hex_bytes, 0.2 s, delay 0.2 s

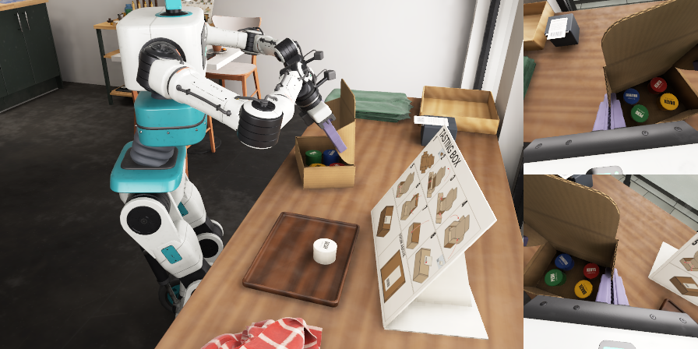R 218 551 1212, 54 83 13, 25 -1 -97, 2. L 212 551 1440, 54 83 -10, -21 2 -98, 2. Base. Camera 685, -1 47 88, 100 1 0

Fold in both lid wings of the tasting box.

7797E88167A69A6885FFF78181A81385F9B6789FFF800800800
